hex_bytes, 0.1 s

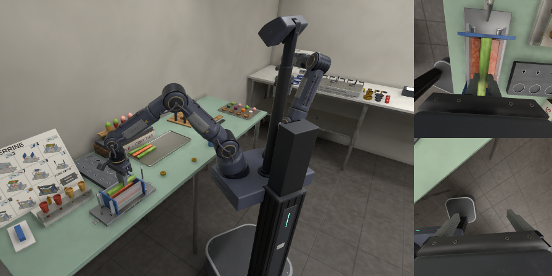R 501 573 1570, 0 100 0, 90 0 44, 110. L -362 773 907, 2 100 3, -81 0 58, 20. Base. Camera 888, 2 50 86, 100 -3 0

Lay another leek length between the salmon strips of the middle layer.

8008008008008008000007FD7F888E7FD8267FDFED800800800
